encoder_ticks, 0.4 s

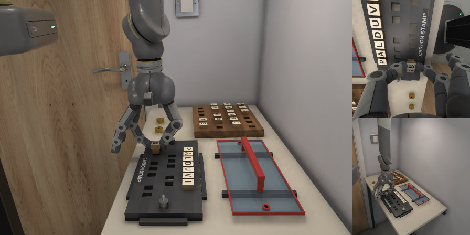R joints -8 45 -4 138 -43 -5 -118, 379 19 59, 0 0 -100, -98 20 0, 18, tips 0 -22 175, 30 95 176, 0 19 178, -30 95 176. Torso joints 950. Camera 347 -590 354, 13 92 -36, 99 -16 -4
1958,2563,1999,3618,1562,1991,701,18,0,-22,175,30,95,176,0,19,178,-30,95,176,950

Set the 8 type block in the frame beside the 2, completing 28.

1946,2577,1988,3613,1570,1976,705,3,0,-8,170,30,95,176,0,-2,168,-30,95,176,950
